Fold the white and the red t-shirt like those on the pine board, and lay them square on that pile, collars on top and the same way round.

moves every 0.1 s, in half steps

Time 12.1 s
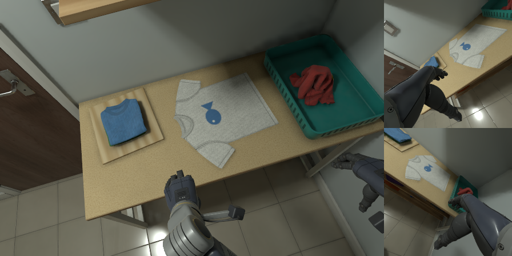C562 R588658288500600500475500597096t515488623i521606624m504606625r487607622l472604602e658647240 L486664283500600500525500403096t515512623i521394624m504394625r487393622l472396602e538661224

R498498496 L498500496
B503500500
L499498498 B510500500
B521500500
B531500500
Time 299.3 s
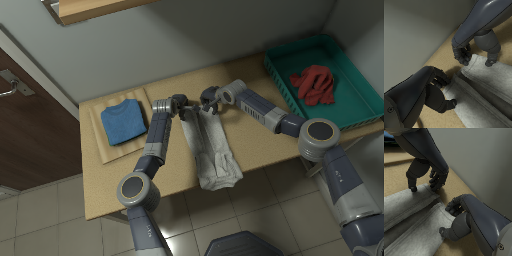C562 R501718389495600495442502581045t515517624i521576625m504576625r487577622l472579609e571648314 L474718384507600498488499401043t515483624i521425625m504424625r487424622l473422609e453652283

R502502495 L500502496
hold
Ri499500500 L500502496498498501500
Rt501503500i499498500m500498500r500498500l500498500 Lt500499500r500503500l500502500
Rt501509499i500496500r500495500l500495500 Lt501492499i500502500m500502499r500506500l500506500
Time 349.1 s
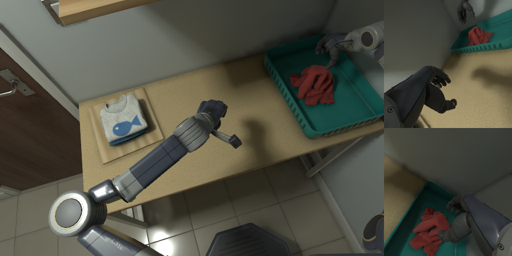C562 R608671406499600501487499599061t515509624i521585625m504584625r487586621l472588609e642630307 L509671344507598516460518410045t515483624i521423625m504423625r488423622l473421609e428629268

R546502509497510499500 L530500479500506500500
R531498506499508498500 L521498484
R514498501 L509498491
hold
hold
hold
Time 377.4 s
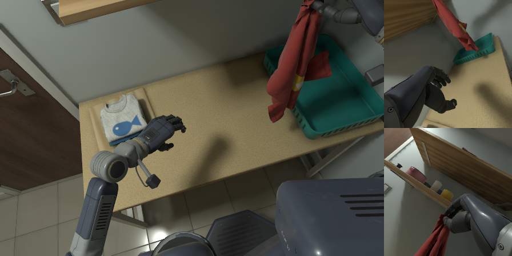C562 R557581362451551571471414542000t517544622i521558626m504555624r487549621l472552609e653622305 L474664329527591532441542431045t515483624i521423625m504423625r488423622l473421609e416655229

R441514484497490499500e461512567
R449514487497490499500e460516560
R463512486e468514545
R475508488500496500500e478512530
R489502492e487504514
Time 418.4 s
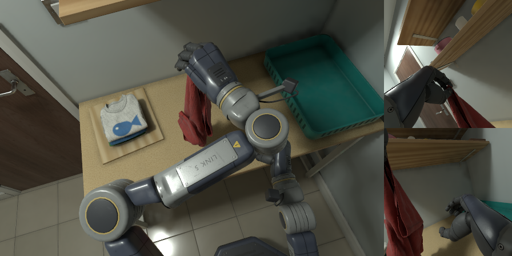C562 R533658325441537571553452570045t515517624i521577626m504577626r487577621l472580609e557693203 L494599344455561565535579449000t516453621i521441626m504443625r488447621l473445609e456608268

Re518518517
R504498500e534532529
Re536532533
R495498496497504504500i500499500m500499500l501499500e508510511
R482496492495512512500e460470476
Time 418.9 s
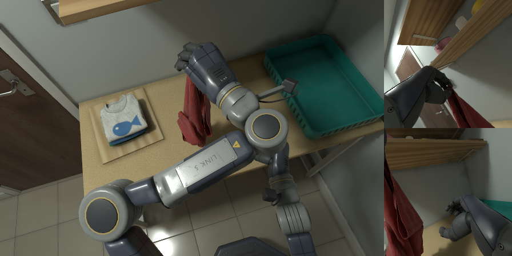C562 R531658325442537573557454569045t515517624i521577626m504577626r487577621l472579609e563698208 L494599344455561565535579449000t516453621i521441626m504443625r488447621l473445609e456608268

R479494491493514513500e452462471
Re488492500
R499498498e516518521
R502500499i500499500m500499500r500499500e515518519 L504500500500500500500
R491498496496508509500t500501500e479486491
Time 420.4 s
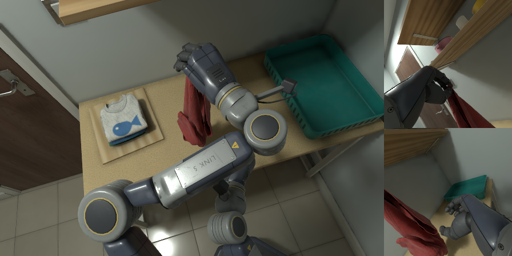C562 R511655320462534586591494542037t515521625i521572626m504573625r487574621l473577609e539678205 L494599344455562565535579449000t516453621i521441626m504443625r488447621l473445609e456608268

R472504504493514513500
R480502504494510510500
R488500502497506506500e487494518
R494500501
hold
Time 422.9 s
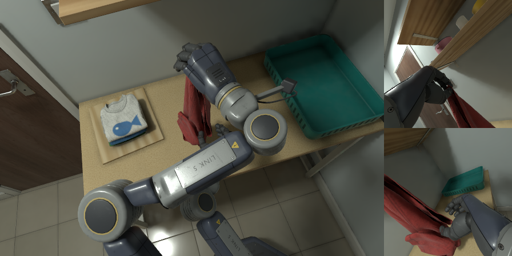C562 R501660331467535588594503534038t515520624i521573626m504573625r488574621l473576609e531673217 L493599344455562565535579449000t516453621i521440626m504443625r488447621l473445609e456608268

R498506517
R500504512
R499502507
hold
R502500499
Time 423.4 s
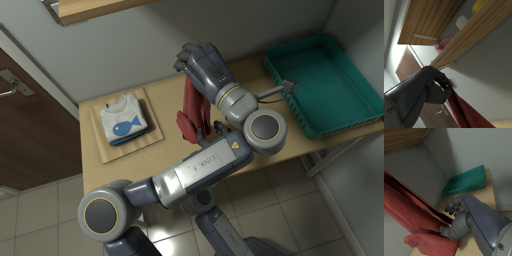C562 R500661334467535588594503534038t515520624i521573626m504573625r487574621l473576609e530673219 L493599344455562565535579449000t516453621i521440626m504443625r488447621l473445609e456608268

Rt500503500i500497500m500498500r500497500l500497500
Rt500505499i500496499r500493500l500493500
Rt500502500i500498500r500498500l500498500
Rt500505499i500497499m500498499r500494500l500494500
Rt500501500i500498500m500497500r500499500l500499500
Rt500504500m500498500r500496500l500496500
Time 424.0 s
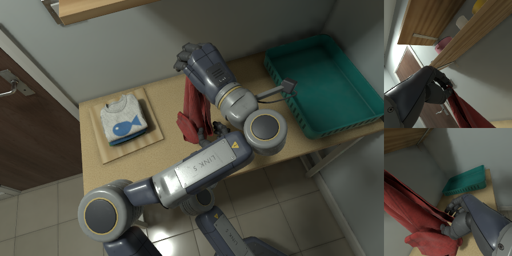C562 R500661334467535588594503534029t515525624i521569625m504570625r487568621l473569609e530673219 L494599344455562565535579449000t516453621i521440626m504443625r488447621l473445609e456608268

R504498500t500500501r500501500l500501500
Rt500507499i500497500m500499500r500497500l500497500
Rt500499500i500500501r500502500l500502500
Rt500501500i500498500m500497500r500499500l500499500
Rt500502500m500499500r500497500l500497500
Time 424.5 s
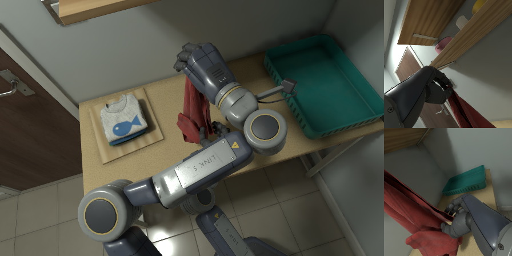C562 R500661335467535588594503534025t515528624i521567626m504568625r487567621l472569609e530673219 L494599344455562565535579449000t516453621i521440626m504443625r488447621l473445609e456608268

Rt500509498i500496498m500498499
Rt501513497i500494499m500497499r500496500l500496500
Rt501513497i500494499m500496499
Rt502516495i499492498m500495499
Rt501514494i499491497m500495498r500498500l500498500
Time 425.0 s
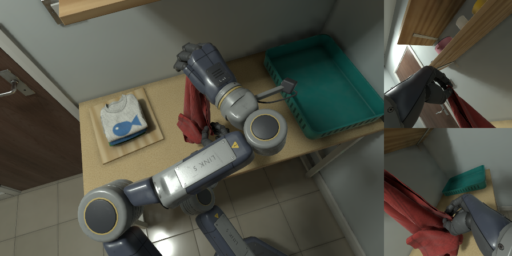C562 R500661335467535588594503534003t516543621i521559624m504563624r488562621l472564609e530673219 L494599344455562565535579449000t516453621i521440626m504443625r488447621l473445609e456608268

Rt501512495i500492498m500495499r500497500l500497500
R504498500i500492498m500496499r500497500l500497500
Rr500497500l500497500
Rt501512495i499490497m500496499r500497500l500497500
hold
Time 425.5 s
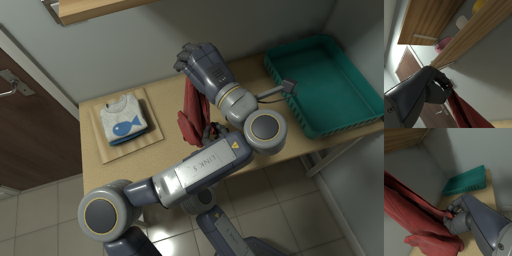C562 R500661335467535588594503534000t516545620i521559624m504559623r488558621l472560609e530673219 L494599344455562565535579449000t516453621i521440626m504443625r488447621l473445609e456608268

hold
Rt501513494i500489496m500496499r500498500l500499500
Rl500499500
Rt501514494
Ri499488496m500496499l500499500
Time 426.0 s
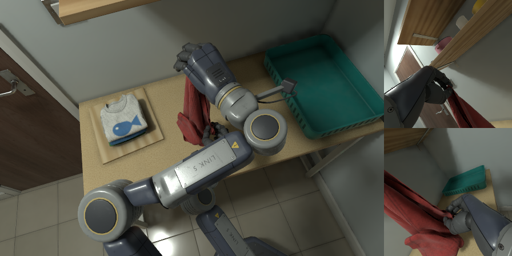C562 R500661335467535588594503534000t516545621i521559625m504558624r488556621l472558609e530673219 L493599344455562565535579449000t516453621i521440626m504443625r488447621l473445609e456608268

hold
Rr500499500
Rt502515494i500487496m500495499l500499500
hold
Ri500487495r500499500l501498500
Rt501517493i499486495m501494498r500498500l501498500
Rt501517492
hold
Ri499484494r500499500l500499500
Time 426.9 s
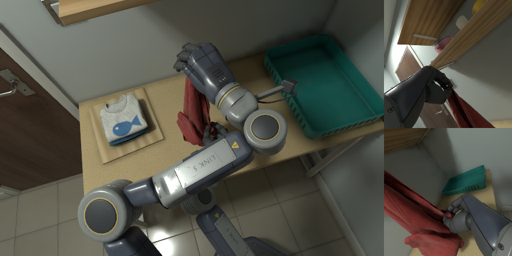C562 R500661335467535588594503534000t516545622i521559626m504556625r488553621l473555609e530673219 L493599344455562565535579449000t516453621i521440626m504443625r488447621l473445609e456608268

R504498500
Re506514515
Re514530531
Re518536538
Re517534539
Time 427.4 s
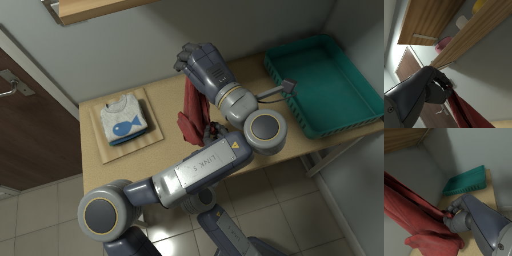C562 R501661335467535588594503534000t516545622i521559626m504557625r488552621l473554609e532679224 L494599344455562565535579449000t516453621i521440626m504443625r488447621l473445609e456608268

Re518530541
Re518526541
Re513518532
hold
hold
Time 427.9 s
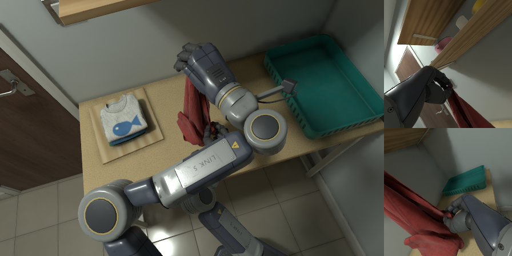C562 R501661335467535588594503534000t516545622i521559626m504557625r488552621l473554609e536685232 L494599344455562565535579449000t516453621i521440626m504443625r488447621l473445609e456608268

R501498497
hold
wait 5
Re491488487
Re481476469
Re478470464
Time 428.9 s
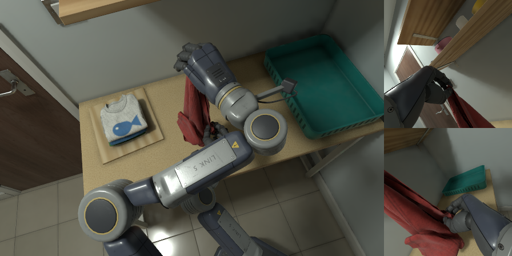C562 R501661335467535587594503534000t516545622i521559626m504557625r488552621l473554609e535682229 L494599344455562565535579449000t516453621i521440626m504443625r488447621l473445609e456608268

Re479466466
Re480462468
Re481462469
Rm500494497e480460472
R507498496e487470475 L505498497
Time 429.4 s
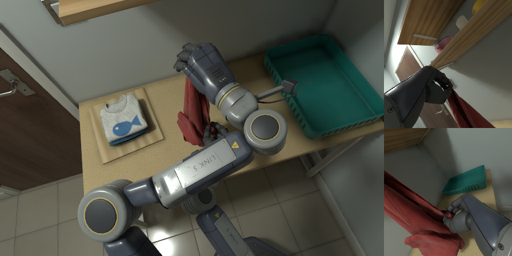C562 R501661335467535587594503535000t516545622i521559626m504556625r488552621l473554609e529672219 L494599344455562565535579449000t516453621i521440626m504443625r488447621l473445609e456608268

R512498493501496497500e499492482 L508500498500502500500
R523498492503492494500 L513500495500504500500
R532498487506488490500 L518502495500506500500
R540496485508486486500 L521504493500508500500
R543496483509484484500 L523504492499510498500
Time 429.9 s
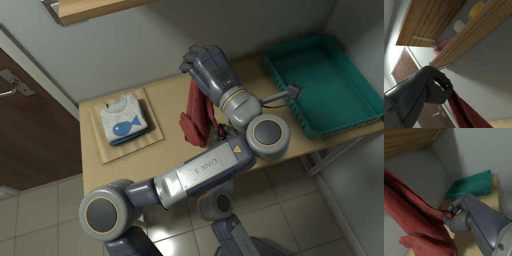C562 R508661332461534585590492544000t516545622i521559626m504556625r488552621l473554609e534676212 L497600343459562567532579447000t516453621i521440626m504443625r488447621l473445609e456609268

R545496482509482484500 L524504494499510498500
R546496484509480484500 L524504494498510501500
R545496487509480484500 L524504494498512501500
R544496485509482484500 L522506495500510500500
R542498486509482484500 L522506495500510500500
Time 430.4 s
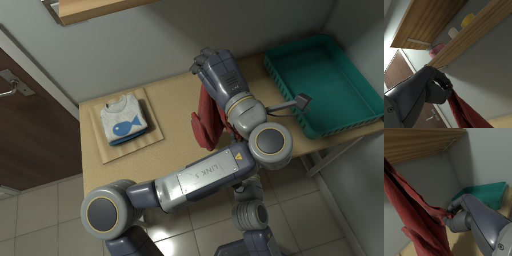C562 R519660328451534580577474558000t516545622i521559626m504556625r488552621l473554609e544684204 L503602342466563570527578443000t516453621i521440626m504443625r488447621l473445609e456610269

R542498489509482484500 L522504495500510500500
R541498491508482482500 L519504494499510498500
R539498492508482482500e529522495 L519504494499510498500e496502497
R537498493511482483500e542538511 L520504496500510500500
R536498494511480483500e568562533 L520504496500510500500
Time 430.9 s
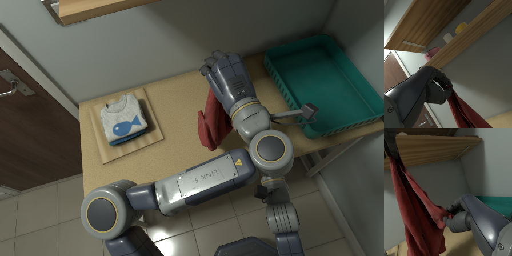C562 R530660326443536574560456567000t516545622i521559626m504556624r488552621l473554609e554691202 L509604341473563573522577441000t516453621i521440626m504443625r488447621l473445609e455612269

R535498497509480484500 L519506497498510501500
R531498499508480482500 L518506499498510501500
R530500502508480482500 L517504498499510498500
R529500503507480483500 L517504498499510498500
R527500504507480483500 L515506499500508500500
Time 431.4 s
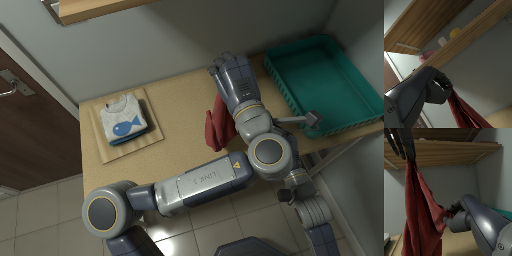C562 R537660326437540566540443572000t516545622i521559626m504556624r488552621l473554609e582708220 L513605342480564574517576438000t516453621i521440626m504443625r488447621l473445609e454614269

R528500505509482484500 L515506499500508500500
R526500506509482484500 L516504500500508500500
R527500508509480484500 L513504500500506500500
R528500510509480484500 L515506499498506501500
R528502510509480484500 L516508500498506501500
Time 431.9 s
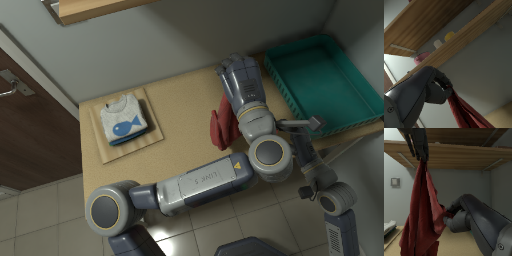C562 R545660329433546558516432572000t516545622i521559626m504556624r488552621l473554609e591709226 L518607342485565575512576436000t516453621i521440626m504443625r488447621l473445609e455616270

R529504512511480483500 L516508500500506500500e504502503
R527504512511480483500 L516506500500506500500e501502502
R526502511509480484500 L516506500499506498500e504502503
R525502512509482484500 L514506501499506498500
R523504513509482484500e535496540 L513506500500506500500
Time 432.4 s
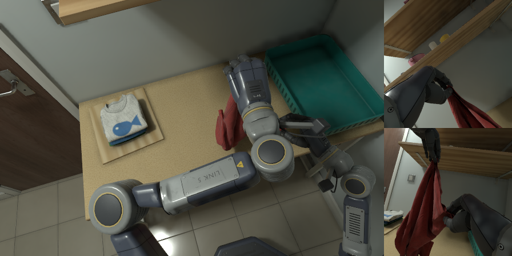C562 R553662333431553549489425565000t516545622i521559626m504556624r488552621l473554609e599709236 L523610343490566575509575435000t516453621i521440626m504443625r488447621l473445609e456616271

R522504511509480484500e536494542 L513506500500506500500
R520502512509480484500 L513506500500506500500
R519502515509480484500 L511506499500506500500
R517504514508480482500 L511504499500506500500
R516504512508482482500 L509504500498506501500
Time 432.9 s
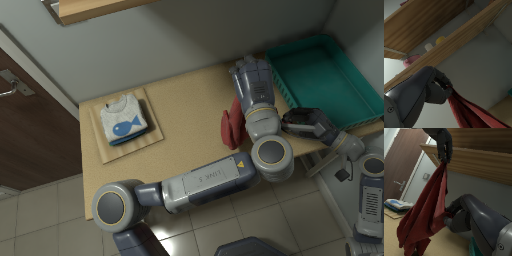C562 R558663336431560541466424555000t516545622i521559626m504556624r488552621l473554609e611706247 L526612344494566575505575434000t516453621i521440626m504443625r488447621l473445609e456618271

R513502511511482483500 L508504498497508499500
R509502513511480483500 L506502499499508498500
R507500512509480484500 L504502498500506500500
R504498511509482484500 L504500498500506500500
R501498511508486485500 L501500497
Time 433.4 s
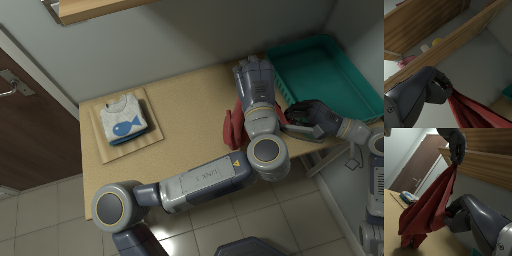C562 R561664341435568535444427538000t516545622i521559626m504556624r488552621l473554609e620700258 L529613344499567574501574433000t516453621i521441626m504443625r488447621l473445609e455620271

R498498508507490487500 L498498496500504500500
R495490507504498491500 L491496496
R492480511503508496500 L478496494497500499500
R489468513502512499500 L466494491497498499500
R485456515502514499500 L454490491e467496477
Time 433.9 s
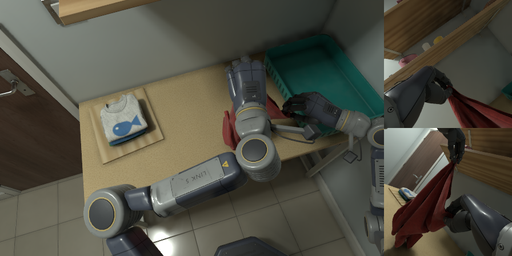C562 R560659345441571538441429538000t516545622i521559626m504556624r488552621l473554609e624696264 L523612343499568573501573432000t516453621i521441626m504443625r488447621l473445609e451621269

R484446516500516500500 L447488490500498500500
R482438517500516500500e517464543 L441488489498496501500
R482436517500516500500e517458548 L438488491
R482434517500516500500e511456549 L438486491497498499500
R483434514501516502500e504456550 L440488490497498499500
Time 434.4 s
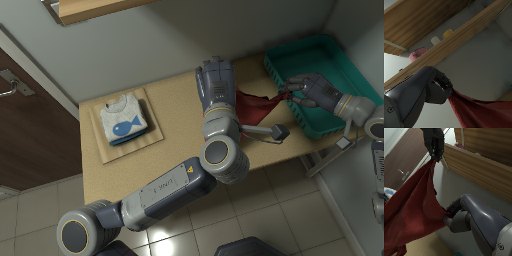C562 R555642350447571547447430547000t516545622i521559626m504556624r488552621l473554609e628686277 L507609342498569572502572431000t516453621i521441626m504443625r488447621l473445609e440621261

R482438510503514501500 L444490489
R483444507502516499500 L452490492500498500500
R483446507500518500500 L459492492500496500500
R482448505500518500500 L462494493e481504478
R481450503500518500500 L464494492498498501500e480502477
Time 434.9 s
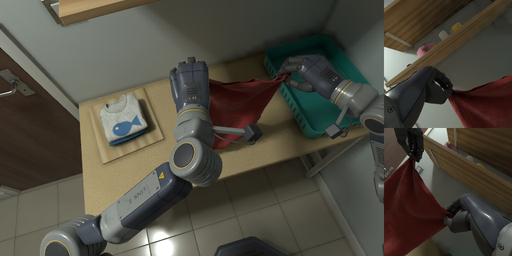C562 R550627353456571555455429555000t516545622i521559626m504556624r488552621l473554609e627673289 L494607340496570572504572430000t516453621i521441626m504443625r488447621l473445609e433623253

R480450502500518500500 L464492492e484502479
R480448502500518500500 L466494491500498500500e484504479
R480448502500518500500 L467494493499498498500
R479448500502516499500 L469494494
R480450497502516499500 L469496494500498500500
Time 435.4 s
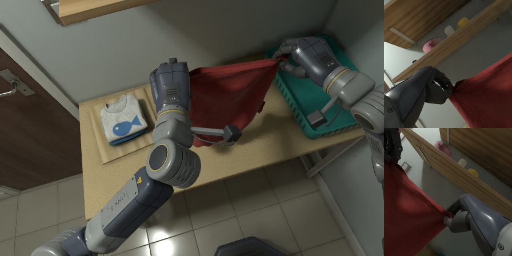C562 R545613355465571561465429561000t516545622i521559626m504556624r488552621l473554609e621659300 L485606339495570571505571430000t516453621i521441626m504443625r488447621l473445609e428624247

R482456496501516502500 L474496494
R484464495501512502500e483456518 L481496494498498501500
R489474497500508500500e491466512 L488496495
R496484497500506500500e490480507 L494496497
R498492496e493494504
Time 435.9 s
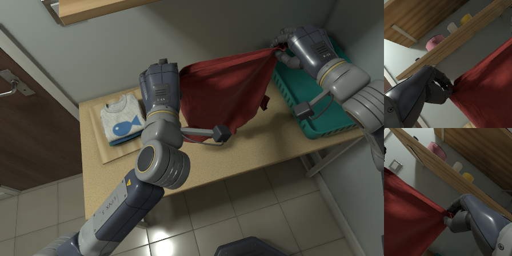C562 R542605354471571565471429564000t516545622i521559626m504556624r488552621l473554609e616648304 L480605338494571570506570429000t516453621i521440626m504443625r488447621l473445609e427625245

hold
hold
hold
hold
hold
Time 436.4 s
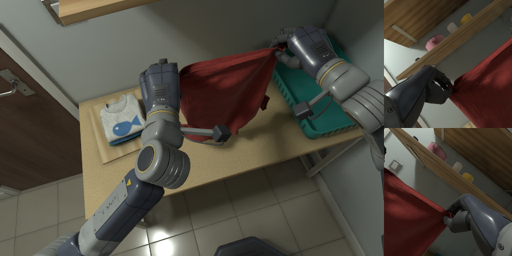C562 R542605354471571564471429564000t516545622i521559626m504556624r488552621l473554609e616648305 L481605338494571570506570429000t516453621i521440626m504443625r488447621l473445609e427625245

L504498498
hold
hold
hold
hold
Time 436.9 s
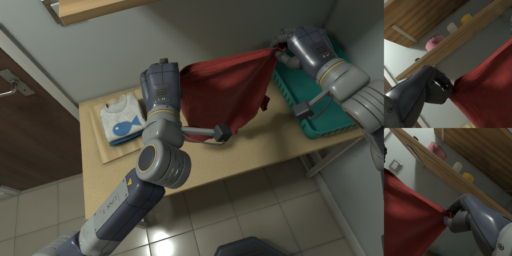C562 R542605354471571564471429564000t516545622i521559626m504556624r488552621l473554609e616648305 L481605338494571570506570429000t516453621i521440626m504443625r488447621l473445609e427624245

hold
hold
hold
hold
hold
hold
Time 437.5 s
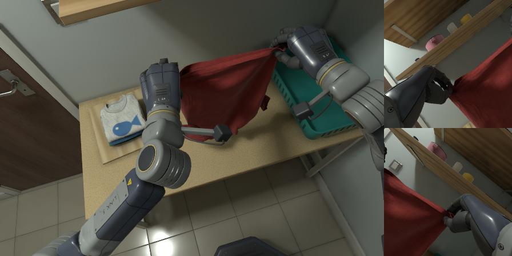C562 R542605354471571564471429564000t516545622i521559626m504556624r488552621l473554609e616648305 L481605338494571570506570429000t516453621i521441626m504443625r488447621l473445609e427624245

hold
hold
hold
hold
hold
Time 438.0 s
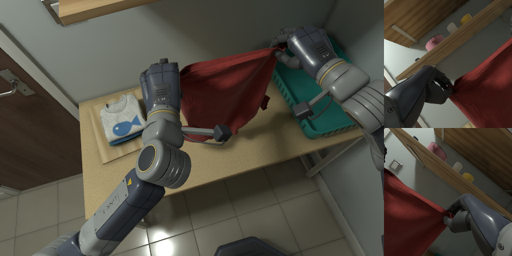C562 R542605354471571564471429564000t516545622i521559626m504556624r488552621l473554609e616648305 L481605338494571570506570429000t516453621i521440626m504443625r488447621l473445609e427624245

hold
hold
hold
hold
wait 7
R504500491499500498500 L503500489
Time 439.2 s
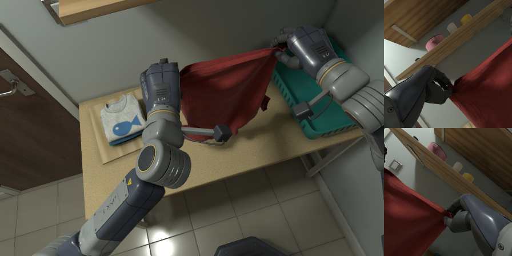C562 R542606354471571564471429565000t516545622i521559626m504556624r488552621l473554609e616648305 L481605338494571570506570429000t516453621i521440626m504443625r488447621l473445609e427624245

R507500483496500497500 L506500481497500499500
R509498475494500497500 L506498474493500499500
R510496467491500496500 L508498468490500499500
R511498462491500496500 L510498460488500500500
R511500458488500495500 L510500456487500500500e504500507
